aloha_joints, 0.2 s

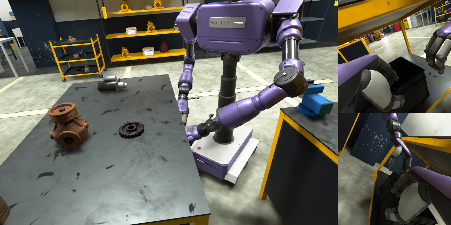R joints -31 22 -20 115 5 -19 3, 417 -194 578, 30 17 -94, 84 42 35, 64, tips 26 37 218, 37 127 220, 7 127 220, -22 128 213, -48 132 191. L joints 69 21 -119 81 33 1 56, 632 -56 612, -12 -33 -94, -52 82 -22, 63, tips 27 -37 218, 36 -126 220, 7 -127 220, -22 -128 213, -48 -132 191. Torso joints 521. Camera 1525 626 1539, -65 -57 -50, -63 77 -7
[1.196, 0.370, -2.078, 1.413, 0.577, 0.014, 0.969, 0.38, 0.027, -0.037, 0.218, 0.036, -0.126, 0.220, 0.007, -0.127, 0.220, -0.022, -0.128, 0.213, -0.048, -0.132, 0.191, -0.537, 0.389, -0.355, 2.012, 0.089, -0.338, 0.044, 0.38, 0.026, 0.037, 0.218, 0.037, 0.127, 0.220, 0.007, 0.127, 0.220, -0.022, 0.128, 0.213, -0.048, 0.132, 0.191, 0.521]

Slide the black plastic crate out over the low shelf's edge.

[1.121, 0.282, -2.007, 1.291, 0.623, -0.045, 0.999, 0.38, 0.027, -0.037, 0.218, 0.036, -0.127, 0.220, 0.007, -0.127, 0.220, -0.022, -0.128, 0.213, -0.048, -0.131, 0.191, -0.510, 0.382, -0.343, 1.966, 0.084, -0.341, 0.044, 0.38, 0.026, 0.037, 0.218, 0.037, 0.127, 0.220, 0.007, 0.127, 0.220, -0.022, 0.128, 0.213, -0.048, 0.132, 0.191, 0.521]
